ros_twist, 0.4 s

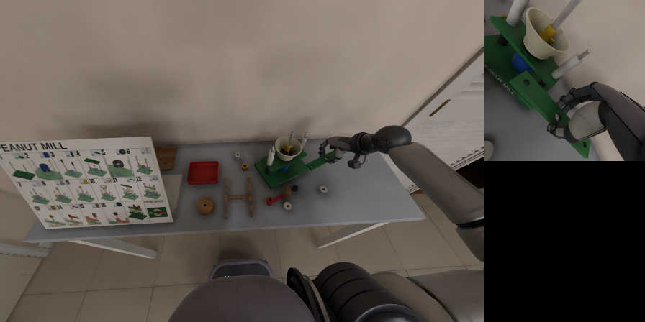R 455 -336 110, 0 0 -100, 92 40 0, 23, tips 12 21 104, 21 56 105, 6 57 105, -8 36 47. Base. Head -4 54. Camera 123 -8 573, 59 -4 -81, -7 -100 0

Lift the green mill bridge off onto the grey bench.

twist: {linear: {x: -0.010, y: -0.036, z: -0.163}, angular: {x: -0.01, y: 0.00, z: 0.02}}
gripper: {position: 0.008}
thumb: {thumb_x: 0.000, thumb_y: 0.000, thumb_z: 0.000}
index: {index_x: 0.000, index_y: 0.000, index_z: 0.000}
middle: {middle_x: 0.000, middle_y: 0.000, middle_z: 0.000}
ring: {ring_x: 0.000, ring_y: 0.000, ring_z: 0.000}
cmd_vel: {linear: {x: 0.000, y: 0.000}, angular: {z: 0.000}}
head: {pan: 0.00, tilt: 0.00}
